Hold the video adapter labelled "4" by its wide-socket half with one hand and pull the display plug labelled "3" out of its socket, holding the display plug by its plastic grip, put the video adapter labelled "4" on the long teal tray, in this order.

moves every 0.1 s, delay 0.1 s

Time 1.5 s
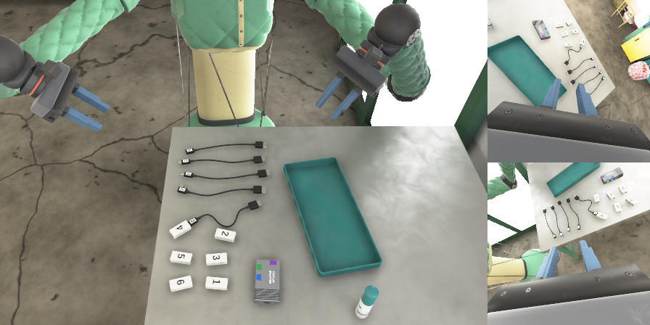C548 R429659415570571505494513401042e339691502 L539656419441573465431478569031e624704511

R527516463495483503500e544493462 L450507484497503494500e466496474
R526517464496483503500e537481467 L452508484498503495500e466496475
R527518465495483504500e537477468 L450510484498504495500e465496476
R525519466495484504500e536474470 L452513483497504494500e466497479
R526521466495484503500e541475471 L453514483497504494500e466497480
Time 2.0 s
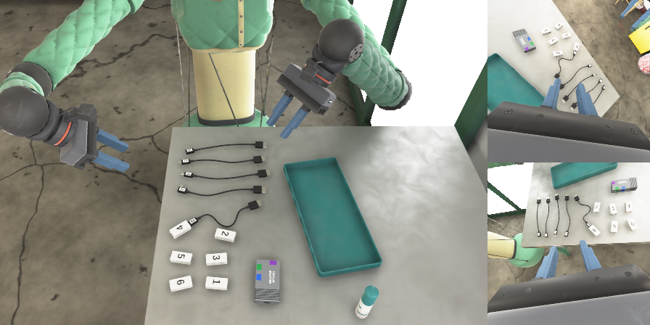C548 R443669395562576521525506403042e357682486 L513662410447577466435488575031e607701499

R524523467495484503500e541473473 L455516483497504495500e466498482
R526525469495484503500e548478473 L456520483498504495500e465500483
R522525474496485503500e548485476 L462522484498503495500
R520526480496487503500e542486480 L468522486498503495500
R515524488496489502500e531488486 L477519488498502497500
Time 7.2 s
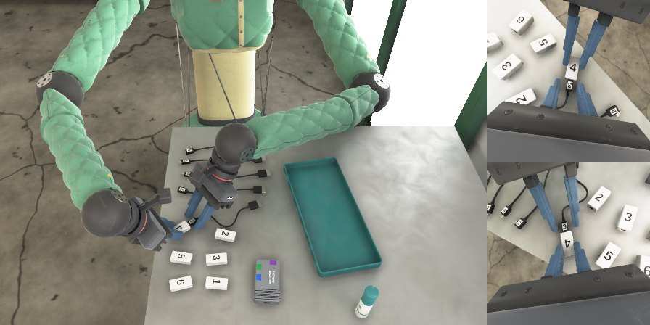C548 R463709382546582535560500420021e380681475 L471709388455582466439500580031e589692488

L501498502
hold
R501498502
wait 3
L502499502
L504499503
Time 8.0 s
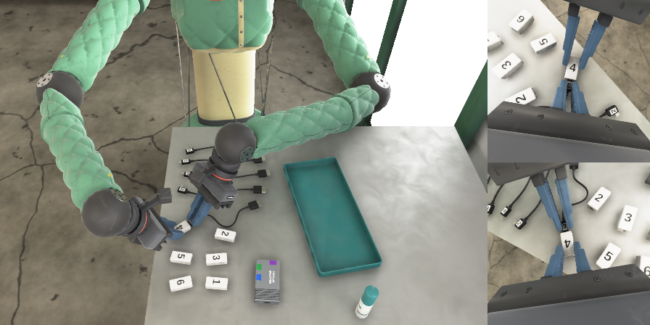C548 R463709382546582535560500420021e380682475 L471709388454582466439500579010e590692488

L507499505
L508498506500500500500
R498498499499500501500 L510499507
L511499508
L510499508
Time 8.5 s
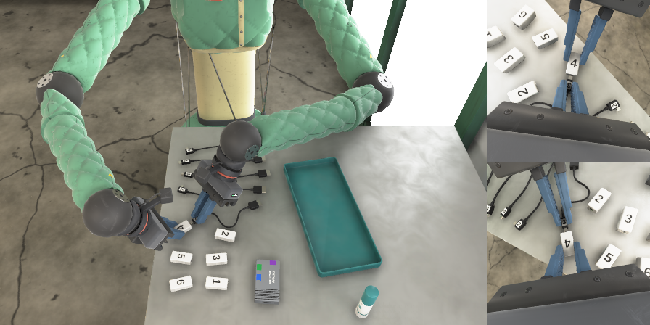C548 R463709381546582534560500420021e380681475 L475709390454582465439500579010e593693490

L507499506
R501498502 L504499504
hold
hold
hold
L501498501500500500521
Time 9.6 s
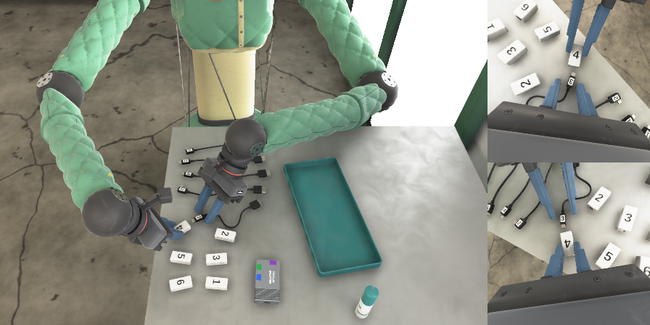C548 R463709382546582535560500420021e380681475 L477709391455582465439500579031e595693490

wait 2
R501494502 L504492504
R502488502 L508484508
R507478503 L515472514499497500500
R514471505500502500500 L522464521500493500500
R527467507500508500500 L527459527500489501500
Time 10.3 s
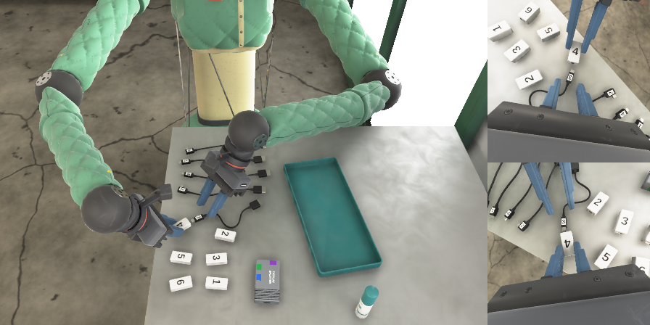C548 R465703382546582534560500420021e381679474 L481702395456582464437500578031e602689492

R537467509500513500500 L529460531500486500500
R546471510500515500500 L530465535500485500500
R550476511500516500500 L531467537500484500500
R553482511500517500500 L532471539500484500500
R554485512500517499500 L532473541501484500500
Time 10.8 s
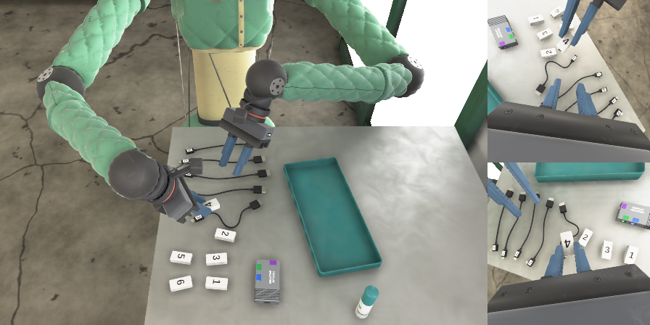C548 R485690386552582523540500408021e384676472 L496684412466581453420500559031e617683499

R554489512500516499500 L531477544501484500500
R552492512500516500500 L530479544501484500500
R553495512500516500500 L530481544500484500500
R552497512500516499500 L529483544500485499500
R554501513500516499500 L526486542501486499500
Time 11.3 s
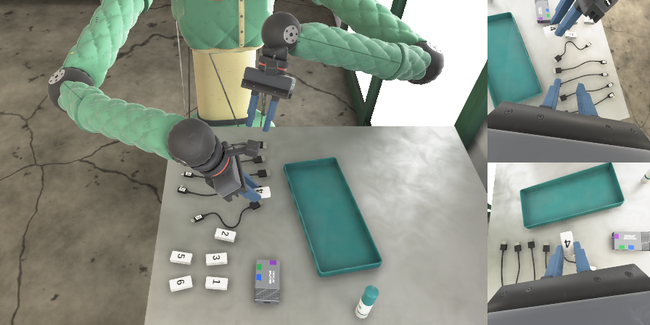C548 R513686392556582507511501401021e394676470 L512673434480581445406500534031e631678507

R551503512499516500500 L522489536501488500500
R550508512499516500500 L518491529501490500500
R547512511499516500500 L514493523501492499500
R538516509500514499500 L508495515501495499500
R530518507500512499500 L504497510500497500500
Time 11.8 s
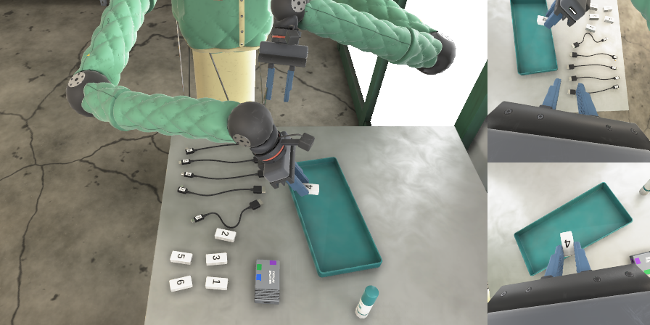C548 R539691397556582490483500401021e406677467 L522669449490582443401500517031e637675512

R519519505500510500500 L501498505500498500500
R512518504500507500500
R505513502500505500500
R501508501500503500500
R499502501
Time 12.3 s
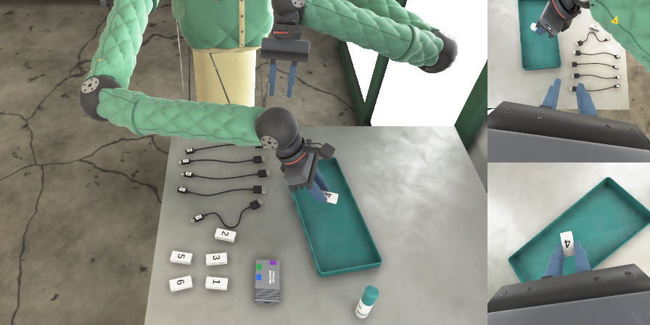C548 R548700399554582483469501405021e409681468 L523668451491582443401500514031e637675512

hold
R499498501
hold
L499499501
hold
R498497501 L498499502
R498496502 L497499501
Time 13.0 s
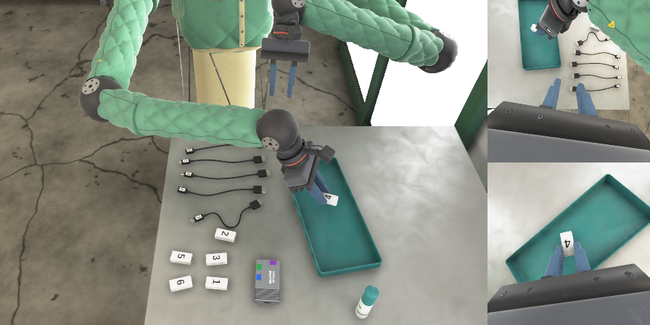C548 R548701399554582483469500405021e409681468 L523668451491582443401500515031e637675512

R498496502 L497499501
hold
hold
R499506500
R499513500499500499500
R499516500
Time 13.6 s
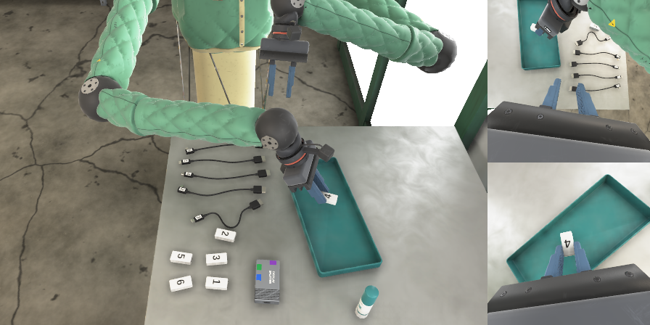C548 R547702399554582483469500405021e409682468 L523669451491582443401500515031e637675512

R499513500
R499510501500501500500
R499505501
R499501501
hold
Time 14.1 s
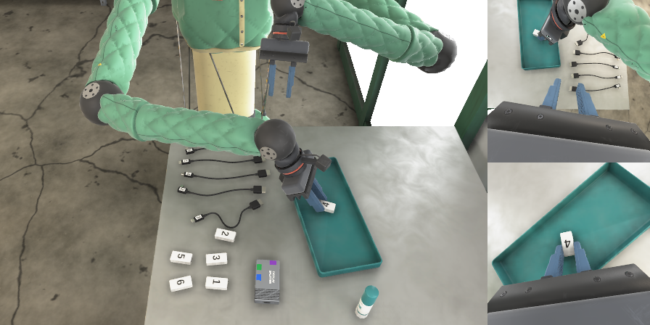C548 R547708398555582482468500405021e408685469 L523669451491582443401500515031e637675512

hold
hold
hold
R499499501
hold
hold
R499499501500500500521
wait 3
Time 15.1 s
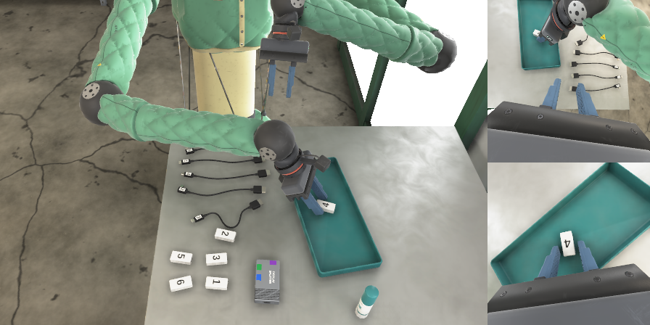C548 R547708398555582481468500405042e408685469 L523669451491582443401500515031e637675512

hold
hold
R499496501
R498491502
R495482503
R492471503
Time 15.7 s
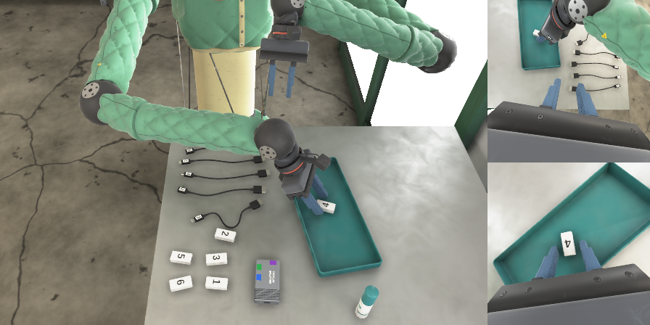C548 R547705399555582482468500405042e407684469 L523669451491582443401500515031e637675512

R488462504
R484456506
R480453507
R479456508
R482462507
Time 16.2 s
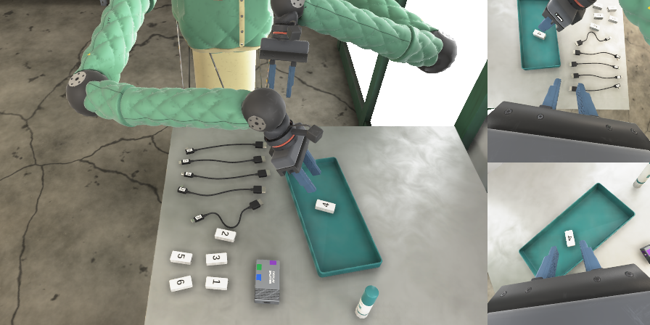C548 R539685401555582481468500405042e401674468 L523669451491582443401500515031e637675512

R486473505
R492486503
R496493502
hold
hold
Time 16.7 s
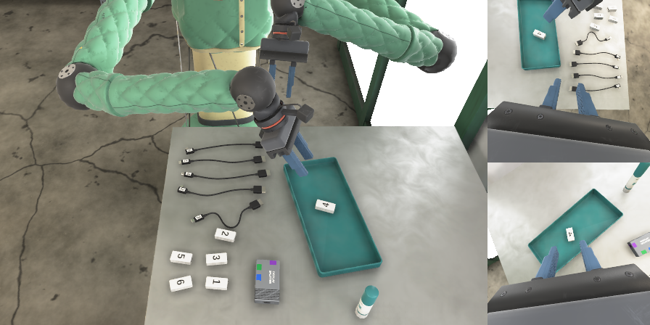C548 R535677403555582482468500405042e398671468 L523669451491582443401500515031e637675512

hold
hold
hold
hold
hold
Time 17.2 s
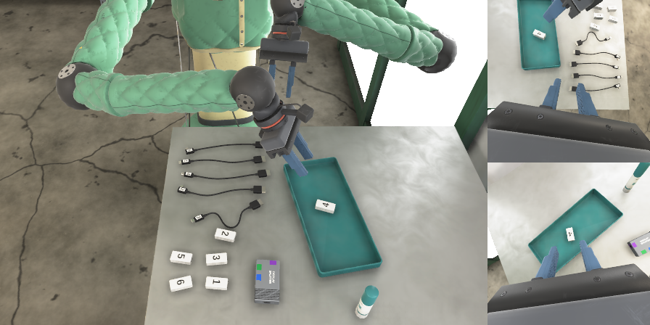C548 R535677403555582482468500405042e398671468 L523669451491582443401500515031e637675512

hold
hold
hold
hold
hold
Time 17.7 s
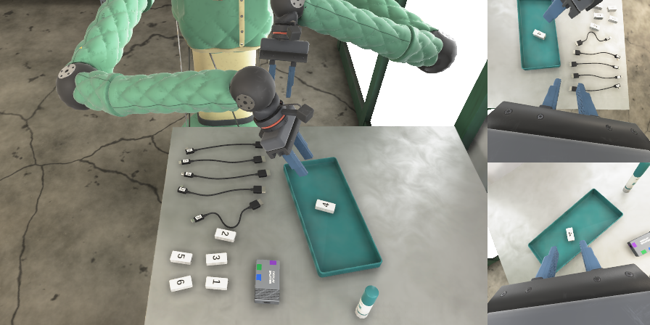C548 R535677403555582482468500405042e398671468 L523669451491582443401500515031e637675512

done
